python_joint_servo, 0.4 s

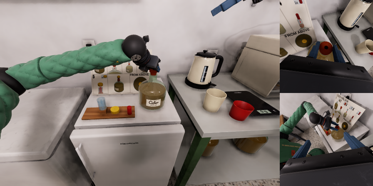R joints 79 59 -25 115 -59 89 0, 585 -289 476, 23 77 -60, 93 -35 -9, 110. L joints 91 29 -75 120 -123 72 56, 717 -115 229, 61 -48 -63, -61 -79 0, 42. Torso joints 529. Base. Camera 150 -9 458, 83 -5 -55, -6 -100 0
right.servo_j([1.379, 1.031, -0.443, 2.002, -1.027, 1.546, 0.008])
right.gripper.move(0.110)
left.servo_j([1.593, 0.509, -1.312, 2.093, -2.145, 1.256, 0.978])
left.gripper.move(0.042)
torso.move(0.529)
base.move(0.000, 0.000, 0.000)

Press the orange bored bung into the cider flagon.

right.servo_j([1.379, 1.030, -0.444, 2.001, -1.027, 1.547, 0.008])
left.servo_j([1.578, 0.510, -1.321, 2.099, -2.165, 1.252, 0.982])
left.gripper.move(0.031)
